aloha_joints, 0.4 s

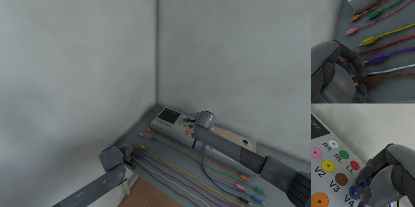R joints 39 46 -54 88 15 -62 76, 686 -234 84, 14 -4 -99, 94 -30 14, 2, tips 17 39 122, 24 57 125, 6 56 124, -14 42 57. L joints 7 42 -44 114 6 -60 50, 497 150 10, 1 -1 -100, -99 15 -1, 0, tips 16 -35 107, 25 -57 109, 6 -45 65, -13 -42 58. Torso joints 619. Base. Camera 133 4 668, 80 2 -60, 3 -100 0
[0.117, 0.729, -0.773, 1.988, 0.105, -1.056, 0.874, 0.00, 0.016, -0.035, 0.107, 0.025, -0.057, 0.109, 0.006, -0.045, 0.065, -0.013, -0.042, 0.058, 0.673, 0.800, -0.948, 1.528, 0.262, -1.080, 1.320, 0.02, 0.017, 0.039, 0.122, 0.024, 0.057, 0.125, 0.006, 0.056, 0.124, -0.014, 0.042, 0.057, 0.619, 0.000, 0.000, 0.000]

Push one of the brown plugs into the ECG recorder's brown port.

[0.281, 0.668, -0.726, 2.026, 0.343, -1.236, 0.825, 0.00, 0.019, -0.044, 0.103, 0.024, -0.047, 0.104, 0.006, -0.045, 0.064, -0.013, -0.043, 0.057, 0.677, 0.813, -0.944, 1.542, 0.284, -1.090, 1.310, 0.27, 0.017, 0.026, 0.123, 0.026, 0.068, 0.125, 0.006, 0.068, 0.125, -0.013, 0.040, 0.066, 0.619, 0.000, 0.000, 0.001]
